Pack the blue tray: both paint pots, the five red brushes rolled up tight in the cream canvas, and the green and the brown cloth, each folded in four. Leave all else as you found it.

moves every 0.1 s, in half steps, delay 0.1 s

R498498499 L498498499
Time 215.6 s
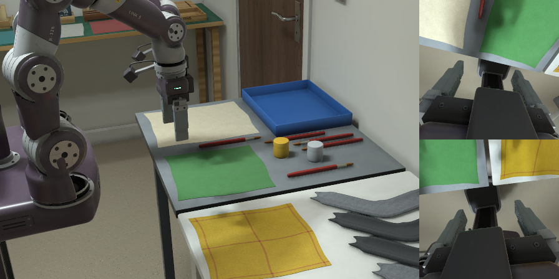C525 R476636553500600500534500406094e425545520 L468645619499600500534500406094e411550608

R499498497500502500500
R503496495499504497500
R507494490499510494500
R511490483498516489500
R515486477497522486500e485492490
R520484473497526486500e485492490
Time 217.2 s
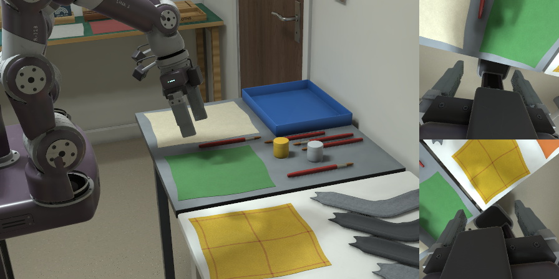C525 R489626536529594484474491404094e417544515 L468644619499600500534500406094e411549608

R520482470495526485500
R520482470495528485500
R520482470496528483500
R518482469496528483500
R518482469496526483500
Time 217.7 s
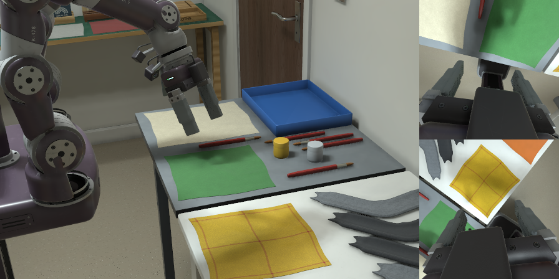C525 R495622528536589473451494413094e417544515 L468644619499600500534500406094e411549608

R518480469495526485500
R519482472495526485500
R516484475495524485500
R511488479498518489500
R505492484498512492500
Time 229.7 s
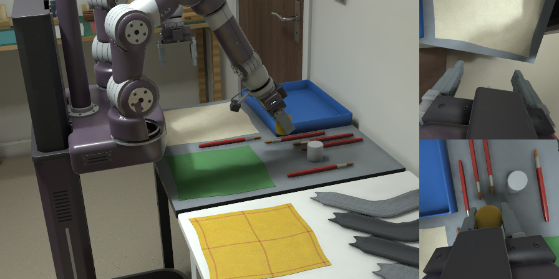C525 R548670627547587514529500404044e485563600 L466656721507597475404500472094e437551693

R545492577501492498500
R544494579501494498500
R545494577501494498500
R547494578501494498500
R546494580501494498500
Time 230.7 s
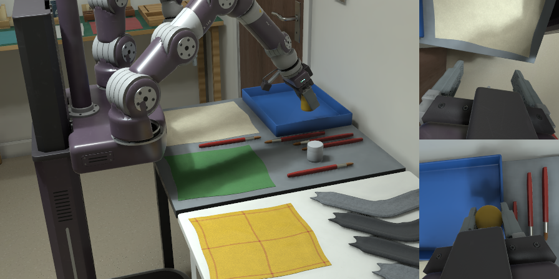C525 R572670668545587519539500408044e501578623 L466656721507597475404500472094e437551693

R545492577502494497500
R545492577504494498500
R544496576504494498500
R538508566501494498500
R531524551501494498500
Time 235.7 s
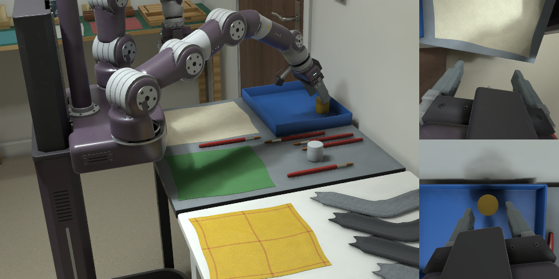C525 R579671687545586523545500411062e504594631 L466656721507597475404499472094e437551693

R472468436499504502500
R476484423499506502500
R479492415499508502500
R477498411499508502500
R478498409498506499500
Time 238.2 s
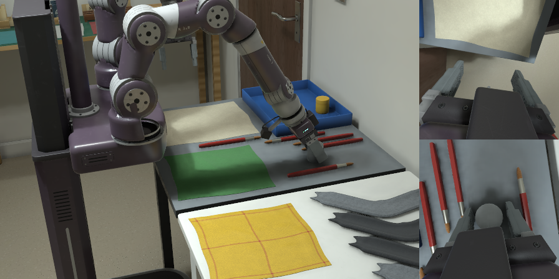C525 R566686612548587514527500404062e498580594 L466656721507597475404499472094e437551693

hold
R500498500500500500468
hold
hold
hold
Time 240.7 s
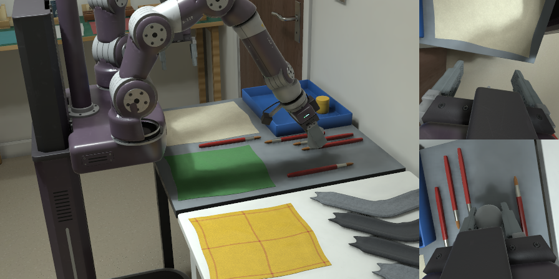C525 R567672614548587514527500404044e499566595 L466656721507597475404499472094e437551693

R515468546
R523482560501498498500
R527492568
R530496572503496499500
R529496573
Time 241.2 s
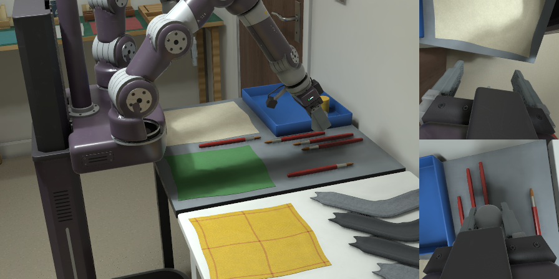C525 R573669629548587514529500404044e502567603 L466656721507597475404499472094e437551693

R527494575
R526494574501498498500
R527496572501496498500
R528496571
R528496571
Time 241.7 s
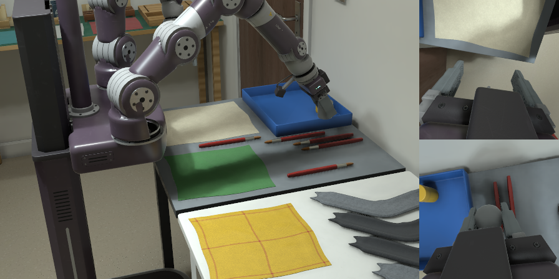C525 R580669648547587515531500405044e505575613 L466656721507597475404499472094e437551693

R527496572501498498500
R527496572
R528496571501496498500
R527500568
R524508561
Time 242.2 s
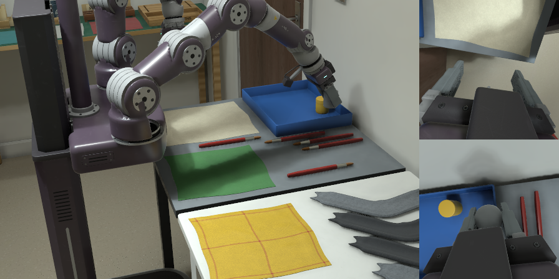C525 R587669667547587516533500406044e508588623 L466656721507597475404500472094e437551693

R518524545
R513542528501498498500
R507552512
R503554502
R499542497
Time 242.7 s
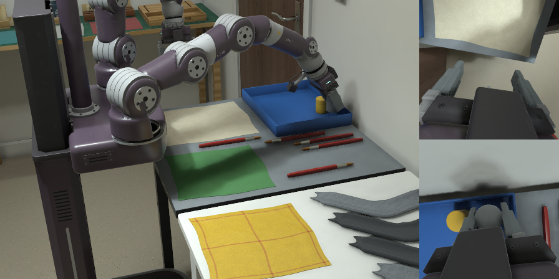C525 R591680675547587517534500406044e511603628 L466656721507597475404499472094e437551693

R498526496
R499508497
hold
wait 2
R497498498
hold
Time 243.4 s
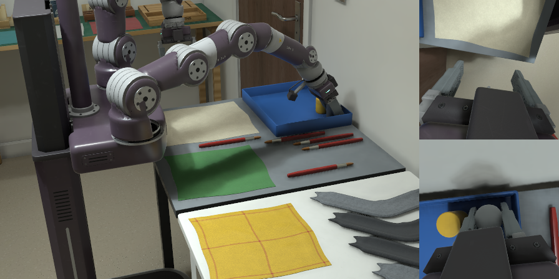C525 R591684675547586517534500406044e512605628 L466656721507597475404499472094e437551693

R498500499
R499502497
R499504497
R499504497
R498504499
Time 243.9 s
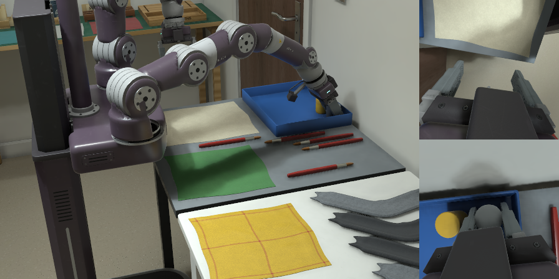C525 R591685675547586517534500406044e512606628 L466656721507597475404499472094e437551693

R497504498
R498498499
hold
R499498497
hold
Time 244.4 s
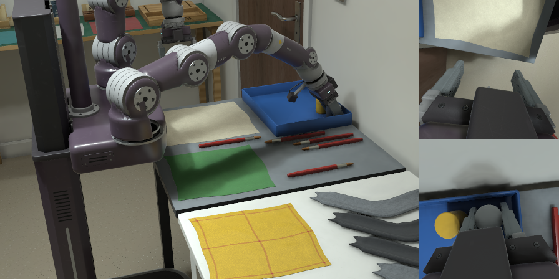C525 R591685675547586517534500406044e512606628 L466656721507597475404499472094e437551693

hold
hold
R497498498500500500510
R497498498500500500509
hold
hold
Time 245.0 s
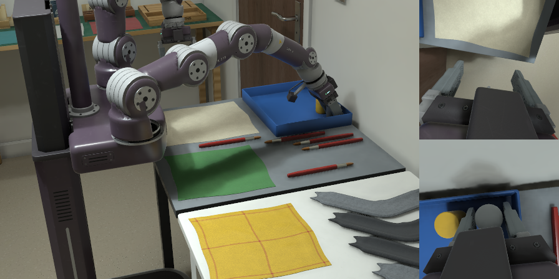C525 R590685675547587517534500406053e512606628 L466656721507597475404499472094e437551693

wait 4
R495490497
R492480495
R486464493
R479452489
R474442485
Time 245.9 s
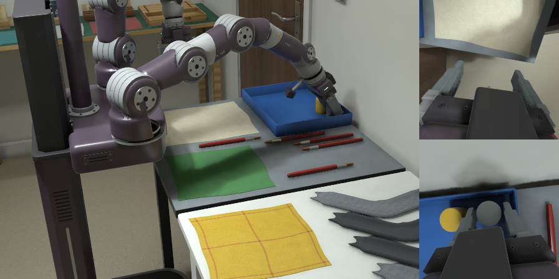C525 R588679674547586517534500406053e510598627 L466656721507597475404499472094e437551693

R473440480501502503496
R473452468498502511500
R474470452495502516495
R477488437493502522500
R479500426491504525495
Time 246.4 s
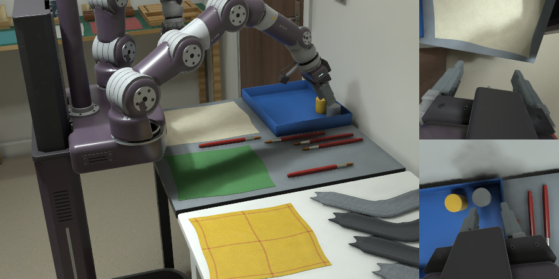C525 R581669665539591514532500405044e507585621 L466656721507597475404499472094e437551693

R480508420491504528500
R480508420491504528496
R479508419491504528500
R479508419490504527495
R480510420491504528500
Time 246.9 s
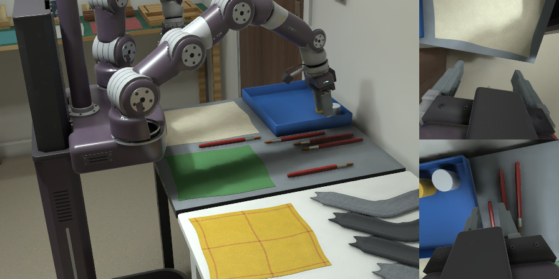C525 R576671645517598506529500404030e511583613 L466656721507597475404499472094e437551693

R483514424493504526497
R492524435494502517500
R501530451
R504528469
R502518482
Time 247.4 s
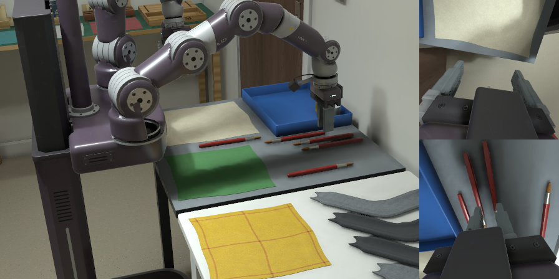C525 R575677630505600502527500404027e515586608 L466656721507597475404499472094e437551693

R501508491
hold
hold
hold
R499502497
R499508497
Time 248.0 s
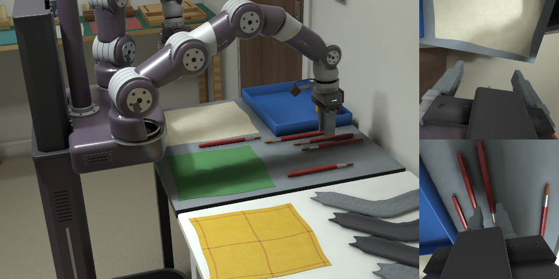C525 R575679629505600501527500404027e516587607 L466656721507597475404499472094e437551693

R499520497
R501528496
R501530496
R501528496
R499522497
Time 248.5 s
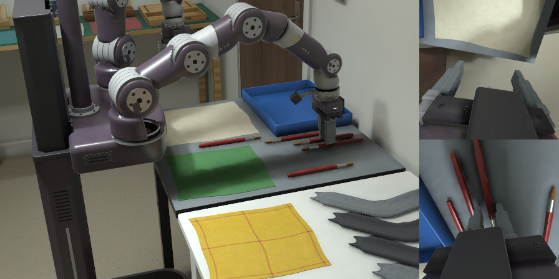C525 R576686629505600501527500404027e518591608 L466656721507597475404499472094e437551693

R499514497
hold
hold
hold
R498500499
R498502499500502500500
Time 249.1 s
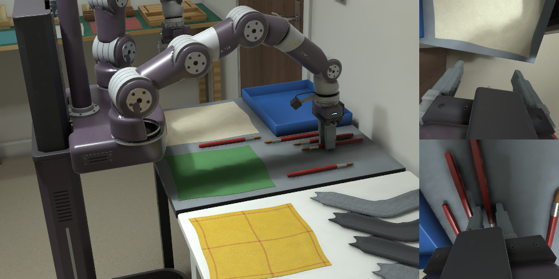C525 R576688629505600501527500404027e518592608 L466656721507597475404499472094e437551693

R498504499
R498504499
R499504497
R499504497
R498504499
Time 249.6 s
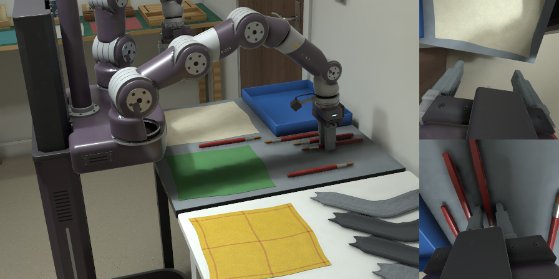C525 R576689629505600501527500404027e518593608 L466656721507597475404499472094e437551693

R498498499
hold
hold
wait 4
R498496499
hold
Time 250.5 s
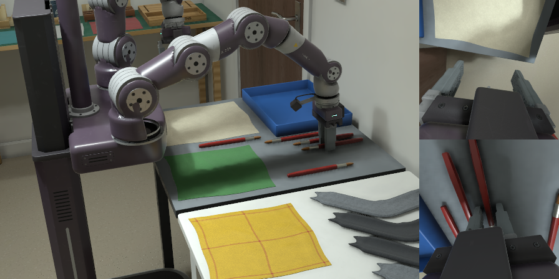C525 R576689629505600501527500404027e518593608 L466656721507597475404499472094e437551693

hold
hold
R498498499500500500496
hold
R498498499500500500496
R499498497500500500496
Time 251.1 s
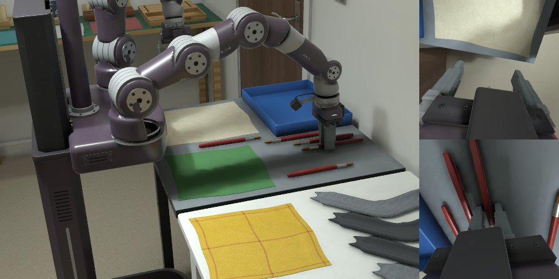C525 R576689629505600501527500404022e518593608 L466656721507597475404499472094e437551693

hold
R498498499501500498496
hold
R498498499500500500496
hold
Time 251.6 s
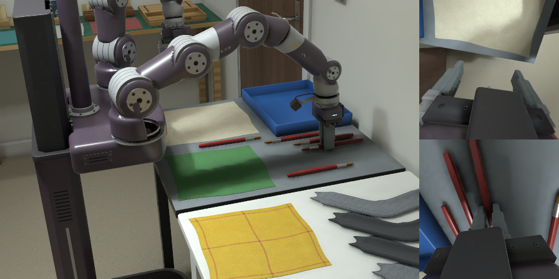C525 R576689629505600501527500404012e518593608 L466656721507597475404499472094e437551693

R499498497500500500497
hold
R498498499500500500497
hold
hold
hold
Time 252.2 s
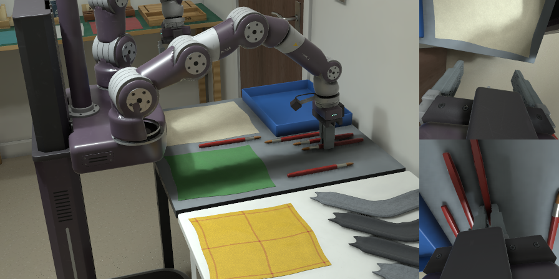C525 R576689629505600501527500404011e518593608 L466656721507597475404499472094e437551693

R498498499500500500497
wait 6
R497488498
R495476497
R493456496
R488440497500498500500
R475438502500494500500
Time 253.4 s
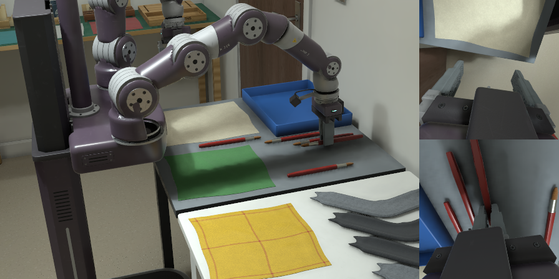C525 R575683628505600501527500404011e516587607 L466656721507597475404499472094e437551693

R460446510500486500500
R442466519502476501500
R427484529502468501500
R416496534500464500500
R413498534500462500500
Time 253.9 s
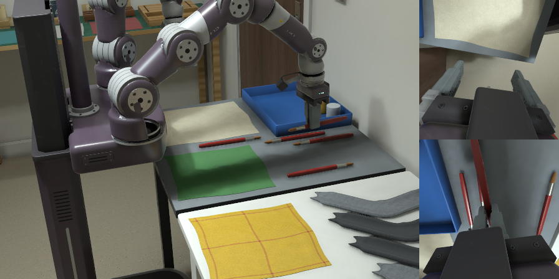C525 R562673633505600503545500410011e506574609 L466656721507597475404499472094e437551693

R413500534499462502500
R413500534499462502500
R413500534500462500500
R413500534502464501500
R414500537501464503500
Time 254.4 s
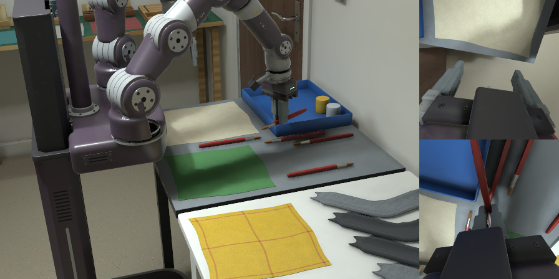C525 R539673643505600504572499431011e495566613 L466656721507597475404499472094e437551693

R414500537501462503500
R413500534500462500500
R413498534500462500500
R413500534502462501500
R413500534501462503500
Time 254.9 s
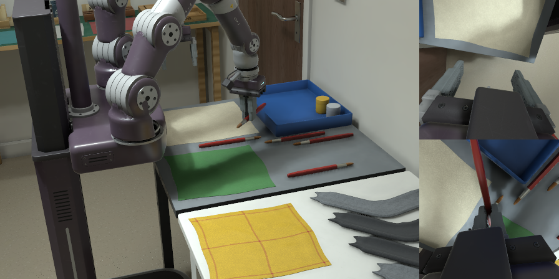C525 R517673652503600504591499458011e483562619 L466656721507597475404499472094e437551693

R413500534501462503500
R413500534502462501500
R413500534502462501500
R415500535500462500500
R415500535500464500500
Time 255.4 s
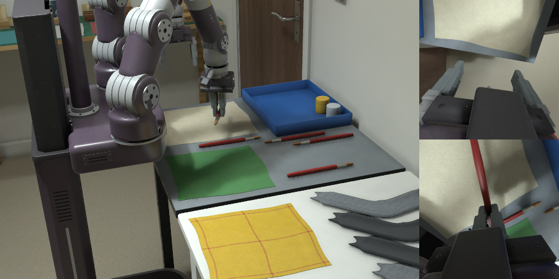C525 R495674662501600505600499491011e472560624 L466656721507597475404499472094e437551693

R415502535502464501500
R421516530501466503500
R430532526501470503500
R444546521502476501500
R457550515502482501500
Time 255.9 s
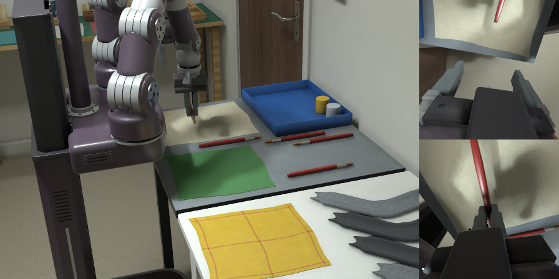C525 R476678670499600505598499520011e464563631 L466656721507597475404499472094e437551693

R472542510502490501500
R482528505502494501500
R492512502
hold
hold
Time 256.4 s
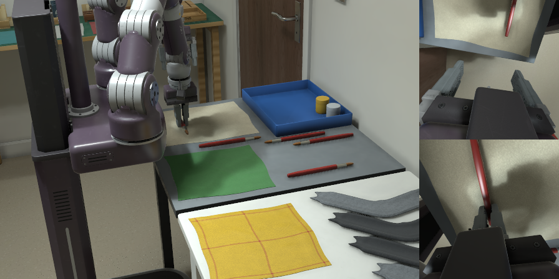C525 R470686672499600506596500527011e462568636 L466656721507597475404499472094e437551693

hold
R503500499
R508502503
R509504504497500501500
R505504503
R500502500500500500500
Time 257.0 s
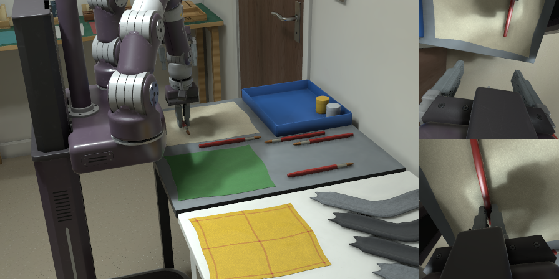C525 R472687673498600504596500527011e463569637 L466656721507597475404499472094e437551693

R498502499
R499504497
R499504497
R499504497
R499504497
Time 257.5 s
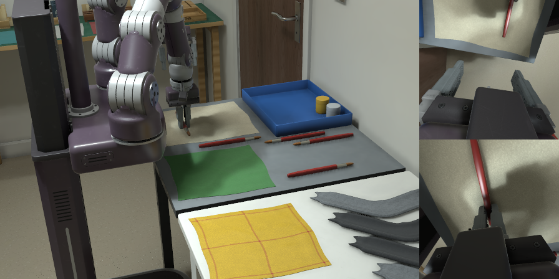C525 R472688673498600505596500527011e463570637 L466656721507597475404499472094e437551693

hold
R499498497
hold
hold
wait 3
R500498500500500500511
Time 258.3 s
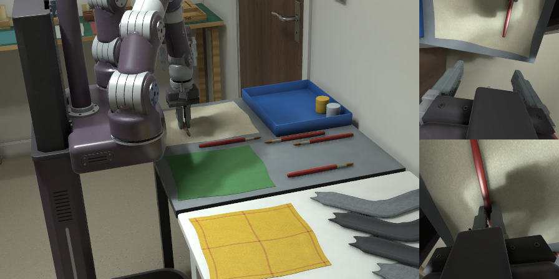C525 R472688673498600505596500527011e463570637 L466656721507597475404499472094e437551693

hold
hold
R499500497
hold
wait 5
R499488497
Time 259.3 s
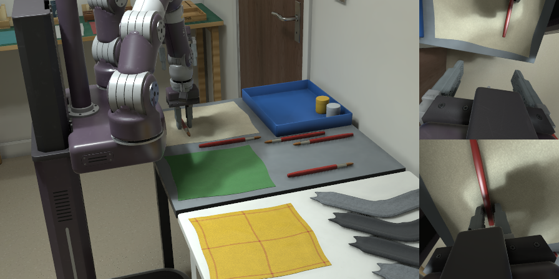C525 R472689673498600505596500527022e463570637 L466656721507597475404499472094e437551693

R499474497
R499456497
R503446495500502500500
R512454489500514500500
R520470480500528500500
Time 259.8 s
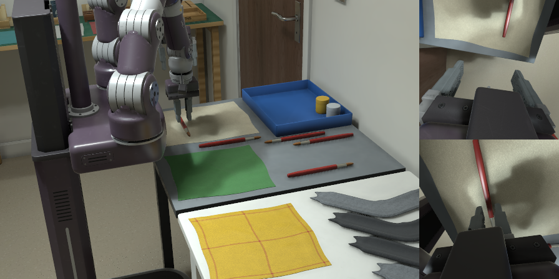C525 R472679672499600505597500526022e463563631 L466656721507597475404499472094e437551693

R525486476500536500500
R529494474500538500500
R529498471500538500500
R529496471500538500500
R529496474500538500500
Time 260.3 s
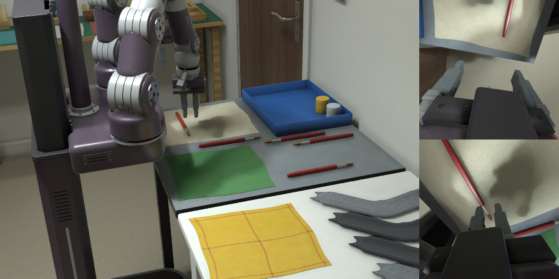C525 R479677666500600506600500494022e466560626 L466656721507597475404499472094e437551693

R530496472498538499500
R530496472498538499500
R527496473500538500500
R527496473500538500500
R529496471500536500500
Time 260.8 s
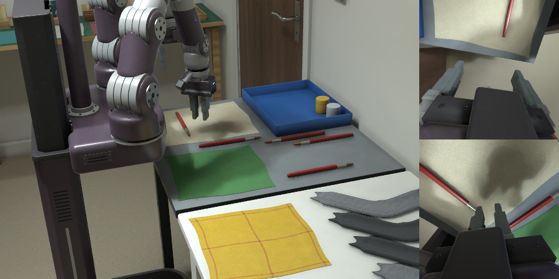C525 R487676659501600505592501460022e470559623 L466656721507597475404499472094e437551693

R530496472500536500500
R530496472499538497503
R529496471498538499500
R529496471500538500500
R529498471500538500500
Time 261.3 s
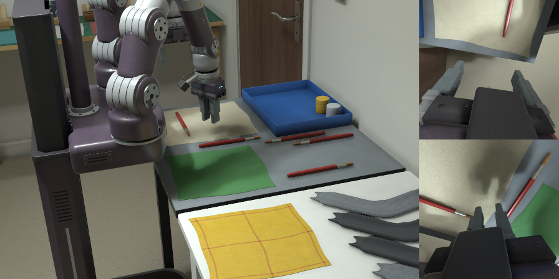C525 R495675652503600504573500432025e473558619 L466656721507597475404499472094e437551693

R529498471500538500500
R529496471498538499500
R529494474498538499500
R529496474501538498500
R529498474501536498500
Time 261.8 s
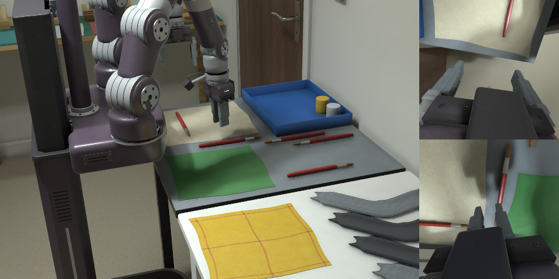C525 R502675645504600502545500411025e477557615 L466656721507597475404499472094e437551693

R522508476500530500500
R516516482500522500500
R509522489
R501522496
R498516499498500499500
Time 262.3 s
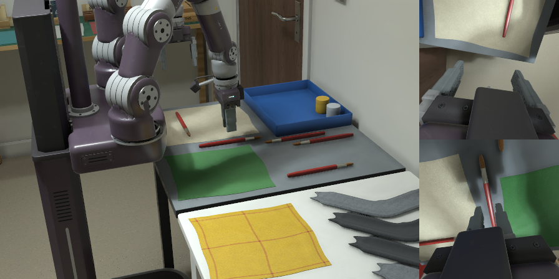C525 R507678641505600502526501404025e481560616 L466656721507597475404499472094e437551693

hold
hold
hold
R499502497
R499508497
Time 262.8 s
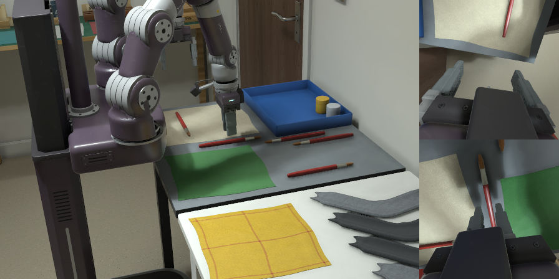C525 R507680641505600501526500404025e482561617 L466656721507597475404499472094e437551693

R498516499
R498522499503502499500
R498526499
R499524497
R499518497
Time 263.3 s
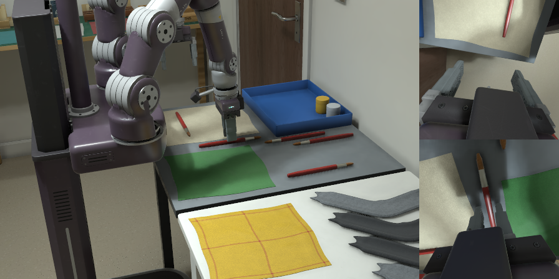C525 R507686641505600502526501403025e484565619 L466656721507597475404499472094e437551693

R498512499
hold
hold
R499498497
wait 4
R499502497
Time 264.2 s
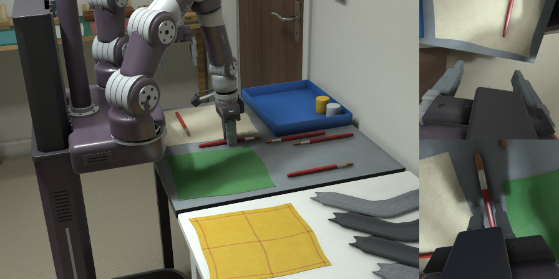C525 R507688641505600502526501403025e485566620 L466656721507597475404499472094e437551693

R499504497
R498504499
R498504499
R498504499
R499504497
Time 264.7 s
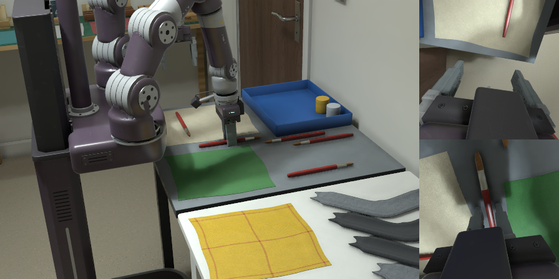C525 R507689641505600502526501403025e486567621 L466656721507597475404500472094e437551693

R499498497
hold
hold
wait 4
R498496499
hold
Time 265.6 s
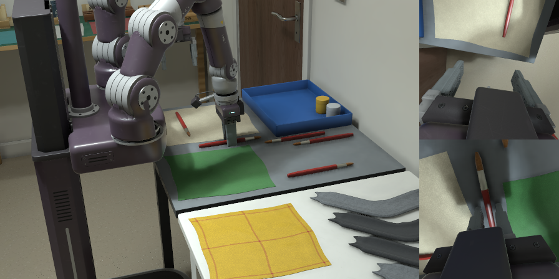C525 R507689641505600502526501403025e485566621 L466656721507597475404499472094e437551693

R499496497
R499498497
hold
R498498499500500500496
hold
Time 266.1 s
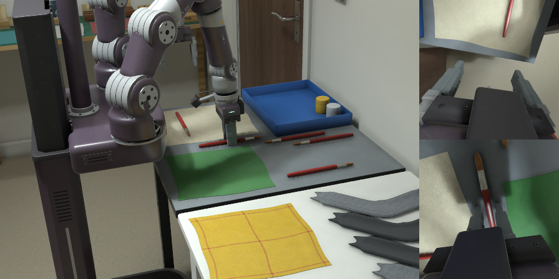C525 R507688641505600502526501403021e485566621 L466656721507597475404499472094e437551693

R499498497500500500496
R499500497
R499500497500500500496
hold
R498498499500500500496
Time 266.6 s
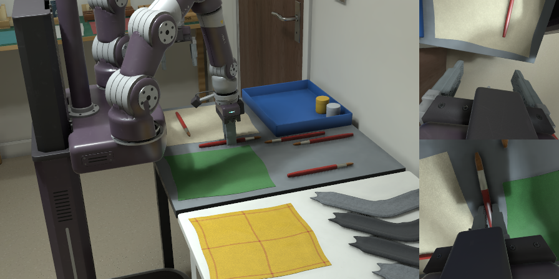C525 R507688641505600502526500403013e485566621 L466656721507597475404499472094e437551693

hold
R498498499500500500497
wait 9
R499488497
R499476497
R498456499
